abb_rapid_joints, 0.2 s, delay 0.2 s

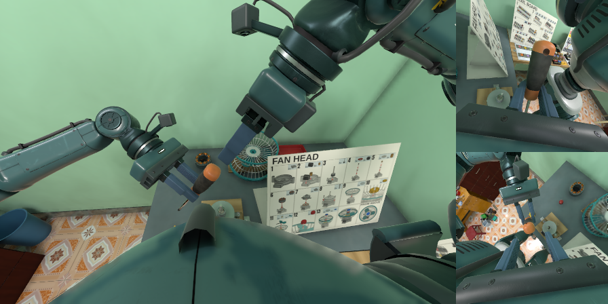R joints 103 44 -65 133 -64 78 -139, 275 -47 1197, 5 48 -88, 82 -52 -24, 52. L joints 64 47 -69 119 129 -71 -47, 275 34 1070, -54 -67 -50, -84 47 27, 26. Torso joints 444. Base. Head -8 48. Camera 107 -11 1370, 66 -9 -74, -14 -99 0
T_ROB_R: MoveAbsJ [103.3,44.0,-65.4,132.9,-64.4,78.5,-139.1], vmax, fine, tool0;
T_ROB_R: g_MoveTo 52.4;
T_ROB_L: MoveAbsJ [64.3,46.6,-68.7,118.7,128.9,-71.1,-47.4], vmax, fine, tool0;
T_ROB_L: g_MoveTo 26.2;
Set_torso [444.2];
Set_base [0.0,0.0,0.0];
Set_head [-8.1,47.9];

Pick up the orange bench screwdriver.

T_ROB_R: MoveAbsJ [100.5,41.1,-68.4,135.6,-70.9,74.5,-136.4], vmax, fine, tool0;
T_ROB_L: MoveAbsJ [63.6,45.9,-67.8,118.6,129.7,-70.8,-49.6], vmax, fine, tool0;
T_ROB_L: g_MoveTo 0.0;
Set_base [-0.1,0.1,0.0];
